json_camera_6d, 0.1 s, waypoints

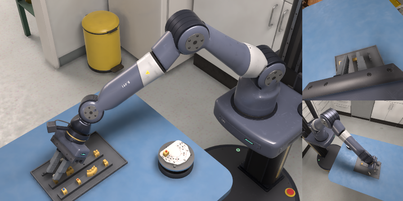R -282 210 1188, -52 83 19, -66 -53 52, 24. Base. Camera 1061, 0 -70 -72
{"arm": {"position": [-0.282, 0.210, 1.188], "rotation": [-0.539, -0.145, -0.830, -0.664, -0.534, 0.524], "gripper": 0.024}, "base": [0.000, 0.000, 0.000]}

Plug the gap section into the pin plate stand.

{"arm": {"position": [-0.282, 0.209, 1.188], "rotation": [-0.545, -0.158, -0.824, -0.654, -0.534, 0.535], "gripper": 0.024}, "base": [0.001, 0.000, 0.000]}
